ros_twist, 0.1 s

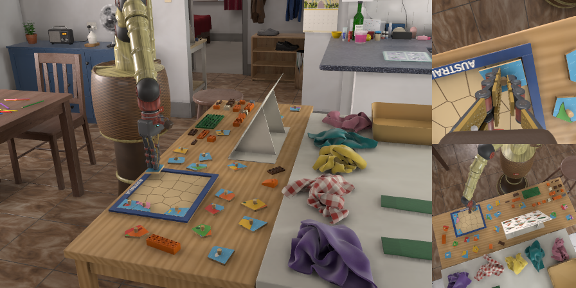R 606 -416 61, -1 0 -100, -16 99 1, 9. Base. Camera 1700 -1389 725, -59 71 -38, 78 63 -3

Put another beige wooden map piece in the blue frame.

twist: {linear: {x: 0.000, y: 0.012, z: -0.061}, angular: {x: -0.07, y: -0.08, z: -0.09}}
gripper: {position: 0.000}
cmd_vel: {linear: {x: 0.000, y: 0.000}, angular: {z: 0.00}}
